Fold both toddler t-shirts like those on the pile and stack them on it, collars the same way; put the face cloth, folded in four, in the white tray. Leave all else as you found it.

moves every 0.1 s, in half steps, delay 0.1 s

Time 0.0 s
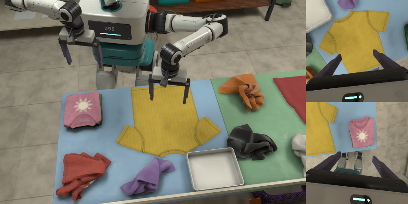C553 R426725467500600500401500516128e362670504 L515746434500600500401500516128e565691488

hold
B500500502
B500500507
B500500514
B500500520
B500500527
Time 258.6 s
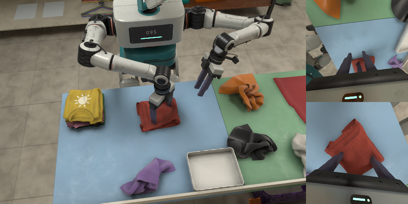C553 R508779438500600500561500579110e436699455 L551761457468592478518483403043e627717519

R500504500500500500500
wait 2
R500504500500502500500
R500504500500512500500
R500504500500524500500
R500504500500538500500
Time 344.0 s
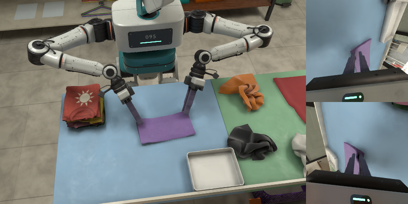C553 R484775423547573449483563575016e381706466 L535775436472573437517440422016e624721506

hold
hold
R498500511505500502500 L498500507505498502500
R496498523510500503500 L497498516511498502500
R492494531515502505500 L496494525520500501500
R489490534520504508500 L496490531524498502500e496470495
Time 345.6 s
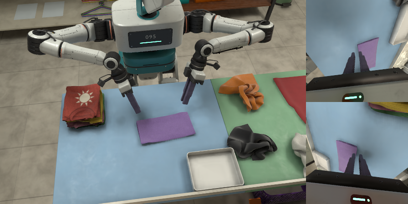C553 R481767435535589470480538590016e385694467 L534767446474588461521466408016e621711502

R483470511502504499500 L480494486500516489500
R478462515503504501506 L476494481502520487505
R474456516504504501500 L471492479502524487500
R470456517504506499503 L467492478503526484508
R470456517504506499500 L467494478502528482500
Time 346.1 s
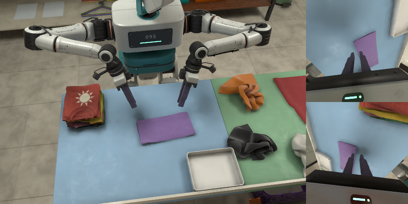C553 R476759438534589471482536592022e380693473 L529766442477591466502466406021e615707492

R470456517504504501503 L467494478502528482500
R469460515504504501500e479494531 L468496477503526484500
R469462514502506499503 L468496477501526485504
R469466514503506501500 L467498478501528485500
R469470514 L467498478503528484500
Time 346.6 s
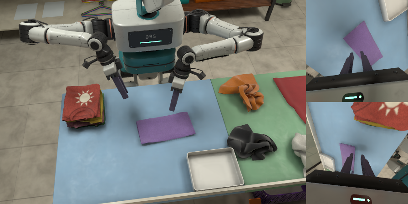C553 R468747442534590472488534593031e373693482 L520764436484595474473470408028e601703479

R469470514503500501500 L467500478505528485500
R469472514503498501505 L467500478506528487500e447486472
R470474511503496501500 L467500478504528488500e445492473
R470476511503496501503 L465500479504530488503e446496475
R468478512503496501500 L465502479507530489500
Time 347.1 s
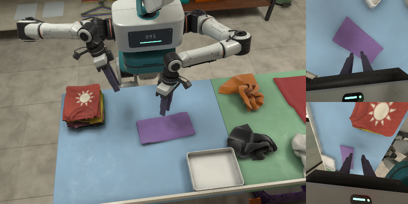C553 R459739446533591474487532594036e368696488 L510764430491598482445480419028e586700470

R468480512501496502503 L465502479506528487504
R469480509501496502500 L465502481504528488500
R469480509 L465502481504528488506
R467480510503498501500 L467504478506528487500
R465482510503496501505 L467506478506530487500
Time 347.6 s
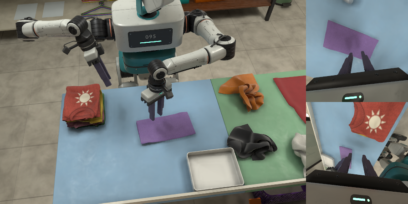C553 R451733449533591476484531594042e364700493 L501765424499599489423492436034e569700464

R467482508503496501500 L467506478504530488500
R467482508501496502503 L469504479504528488500
R467480508501496502500 L469506479506528487500
R464480507501498502507 L469508479507528489500
R466484506503498501500 L472520481505524492500
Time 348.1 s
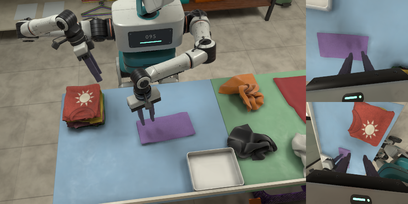C553 R441728451533592478480529593050e362704497 L492766418509599495409506460034e549703462

R470486505503500501503 L477530483504520494500
R477488502500500500500 L483532487502516495500
R484492502 L488526490501510497500
R490496502 L494516494501504497500
hold
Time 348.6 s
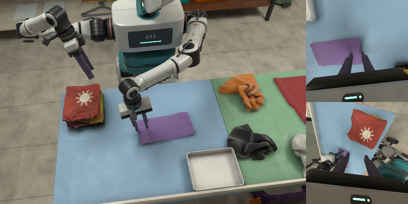C553 R434724452534592479479529593060e360706499 L486773414514599498404513477034e536708462

L500500500
hold
L500502500
L497510499
L497520499
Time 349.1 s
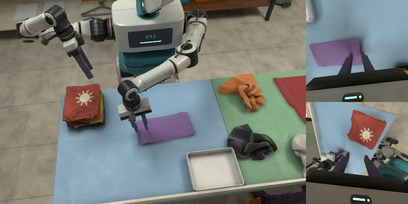C553 R433724452533592479479529593060e360706499 L486774414515599498404514477034e534709462

L496526499
L496524499
L497514499
hold
hold
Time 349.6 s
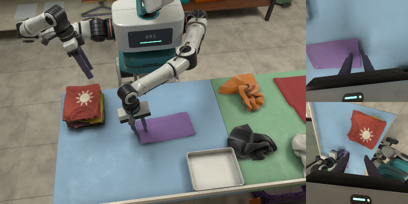C553 R433724452533592479479529593060e360706499 L485779414515599498404514477034e533712462

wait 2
L500502500
hold
L502504499
hold
L500502500500500500503
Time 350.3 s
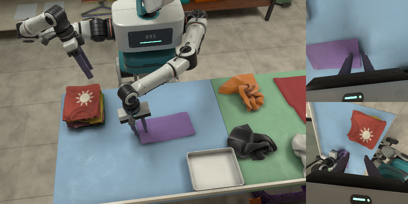C553 R433724452533592479479529593060e360706499 L485780414515599498404514477034e534712462

L500502500500500500503
L500504500500500500503
hold
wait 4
L503502501500500500494
L507502502499500498500
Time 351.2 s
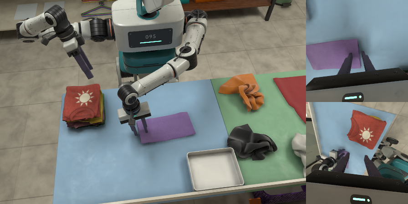C553 R433724452533592479479529593060e360706499 L485780414515599498404514477037e534712462

L511502502501500496488
L511502500502500495500
L506502500501500496500e497518499
L503502501501500496493
L505504502501500496500
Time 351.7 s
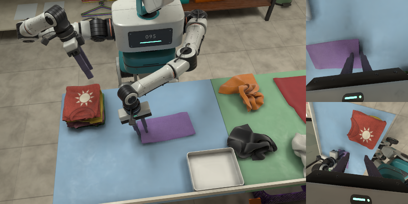C553 R433724452533592479479529593060e360706499 L487780414518598498404517477020e534713462

L504504501e502512499
hold
hold
L503502501
hold
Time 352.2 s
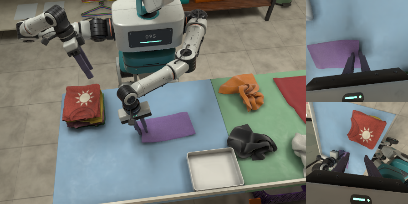C553 R433724452533592479479529593060e360706499 L488780414520598498404519477019e534715462

hold
L500504500
L502504499500500500493
L504504501
L507504502500500500490
L507504502
L505504502502500499495
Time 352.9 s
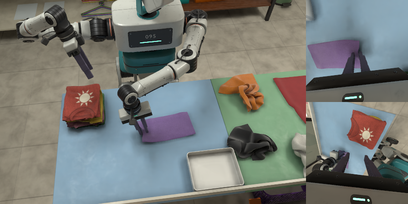C553 R433724452533592479479529593060e360706499 L489780415520598498404519477011e535715461

L504506501502500499495
L500506500
L500506500
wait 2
L500494500499500503500
L503486501500502506500
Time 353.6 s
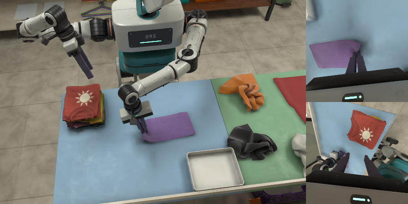C553 R433724452533592479479529593060e360706499 L489779415520598499405520477006e536714461

L505478502499502509490
L509466501498500511500
L513460502498500513500
L517460505498502513500
L521460505497502516500
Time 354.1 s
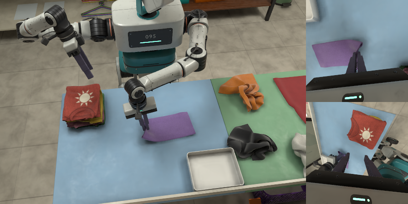C553 R433724452533592479479529593060e360706499 L491772415512599497403511478005e545711460

L525460506498500518500
L532464507498500518500
L537468508498502518500
L539474509496502518500
L540480511496500518500
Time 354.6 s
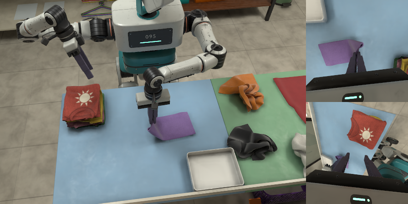C553 R433724452533592479479529593060e360706499 L499762417496600493402494479004e564708461

L542488510499500520500
L544494510499502520500
L546496509497502520500
L546498511497502520500
L546498511497502520500
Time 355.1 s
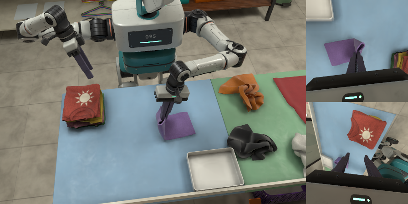C553 R433724452533592479479529593060e360706499 L512758420475596489405474481004e591714469

L544502510496500518500
L541508508496500518500
L539516509496502518500
L537524508496502518500
L532524505498502518500
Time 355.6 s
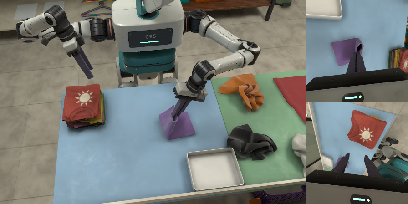C553 R433724452533592479479529593060e360706499 L523760422460591486411458483004e604721478

L523520504498500513500
L516516503499500509500
L510510503
hold
hold
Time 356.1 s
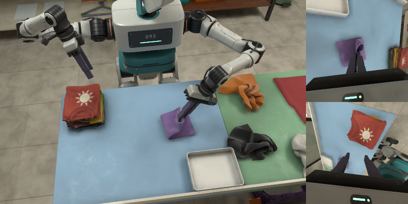C553 R433724452533592479479529593060e360706499 L529765423450585485416448484004e612727486

hold
L504506501499500504500
L511512502497500510500
L518520504497500514500
L521526505495502517500
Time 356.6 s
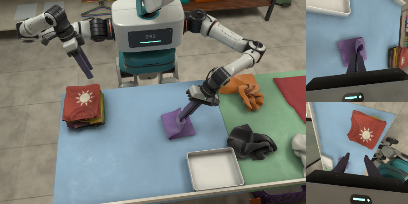C553 R433724452533592479479529593060e360706499 L531768424446582483419444485004e615730491

L521528505496502518500
L520528503496500518500
L516524503497500514500
L511518502497500510500
hold
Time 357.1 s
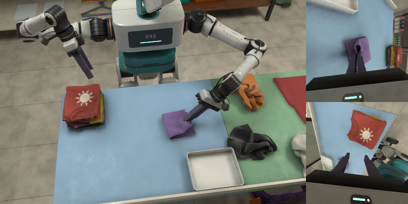C553 R433724452533592479479529593060e360706499 L536774425435574481427433488003e620736499

hold
L500500500
hold
L500500500500500500510
L500500500501500502503
L501498502501502502508
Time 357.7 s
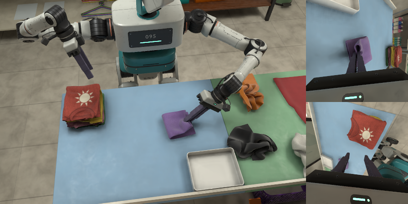C553 R433724452533592479479529593060e360706499 L536775425434573481428432488003e620736500

L503498501
L503496501500500500511
hold
L502498499
hold
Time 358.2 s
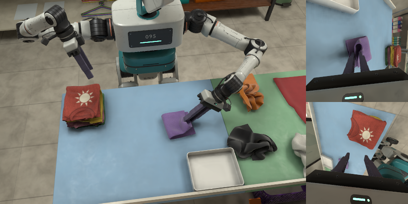C553 R433724452533592479479529593060e360706499 L536774425434573482428432488016e620736501

hold
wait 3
L510498503499500498500
L521496505
L530492506501500496500
L533490509504500492500
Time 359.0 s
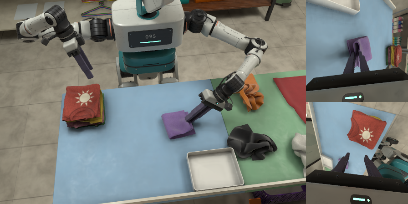C553 R433724452533592479479529593060e360706499 L539774426435573481427432488016e621736502

L532480507503500486500
L528474507505498479500
L519476506505498479500
L512480504505500483500
L507488502
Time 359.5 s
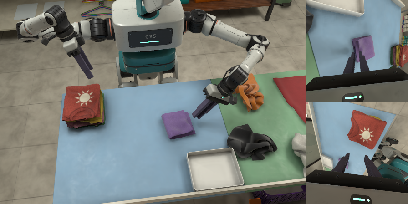C553 R433724452533592479479529593060e360706499 L547768428446582483419443485016e621731501

L502496499
hold
hold
L493496498498498494503
L486490497495496487507
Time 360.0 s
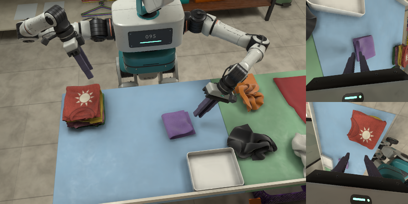C553 R433724452533592479479529593060e360706499 L548767428449585484417447485016e621729500

L476486494495494481500
L469484492494492477513e477468460
L464484490492492473500
L462484488491492469506
L460488489491490469500
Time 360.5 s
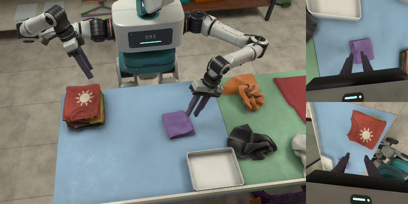C553 R433724452533592479479529594060e360706499 L539762425472593475407468481035e613721487

L459492487491492469503
L457496486488494468500
L454500485488498468504
L452502485490500467500
L453504483490500467503
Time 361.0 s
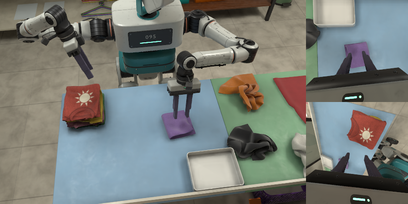C553 R433724452533592479479529593060e360706499 L527762421503594466402495479042e593712471

L456506484490500467500
L459508487491500469500e409468467
L469514490490500474500e426474478
L478518491491500480500e442478487
L487526494493500488500e462482495
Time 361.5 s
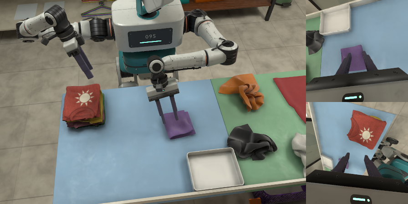C553 R433724452533592479479529593060e360706499 L517764418526587459404518478045e574706464

L491528499495502493503e480494497
L496520501e493502498
hold
L500500500500500500500
hold
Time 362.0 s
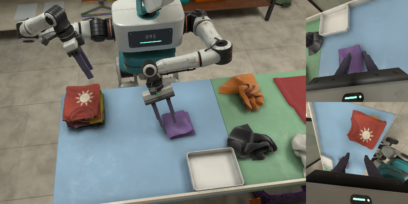C553 R433724452533592479479529593060e360706499 L516769418530585456405522478048e569704463

hold
hold
L500508500
L500516500
L502528499
L502534499
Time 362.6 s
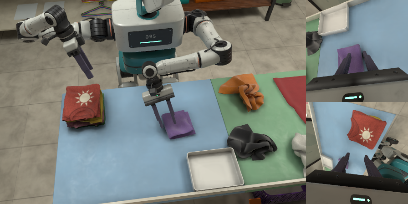C553 R433724452533592479479529593060e360706499 L516771418530584456405522478048e568705462

L502530499
L500520500
L500510500
hold
hold
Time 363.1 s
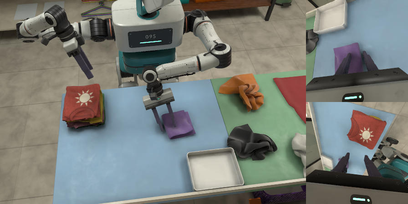C553 R433724452533592479479529593060e360706499 L516777417530584456405523478048e568708462

hold
L500502500
hold
L499502498
hold
L502502499
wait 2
